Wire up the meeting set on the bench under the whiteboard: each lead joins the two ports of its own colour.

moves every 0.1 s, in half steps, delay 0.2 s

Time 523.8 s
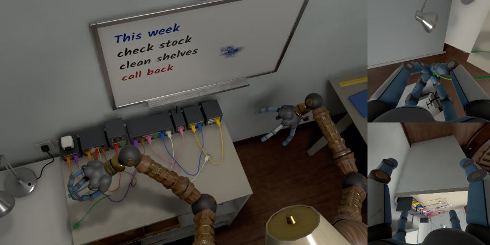C561 R634915472450586493449464422195t500390679i609500679m500609679r391500679e704867378 L409841357417545468505564577002t500516677i508504672m498495671r482496677e542877354

L499414492499534512500
L499410492499534512500
L497408493500532510500
L497410493501530508500t500488493i490496494m502509494r520511488
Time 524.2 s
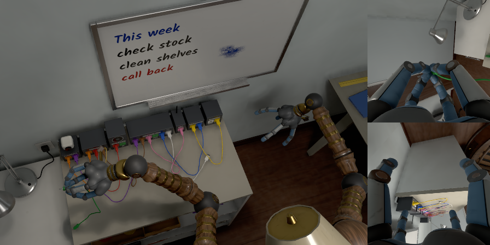C561 R634915472450586493449465422195t500390679i609500679m500609679r391500679e704867378 L409819357407536494521567572001t500516677i508504672m498495672r482496677e542872358

L500418493501528506500t500489494i492496495m502507495r518511489e482440536
L499428492501524506500t500489493e483440532
L498440496500518503500
L496454495500512503500t500487492i490496493m503509494r520511487
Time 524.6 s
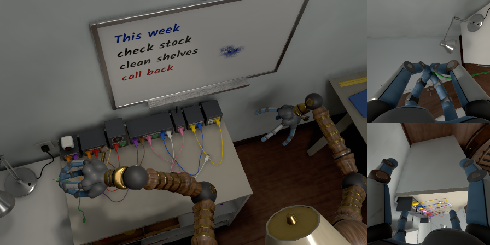C561 R634915472450586493449465422195t500390679i609500679m500609679r391500679e704867378 L409802357406532512532567567002t500516677i509504673m497495672r482496677e537858366

L498476496502508501500t500485491i487496491m503512492r523510485
L498492496t500483489i485496489m503515489r526510482
L498498496500500500500i483496488m503516488r527510481
hold
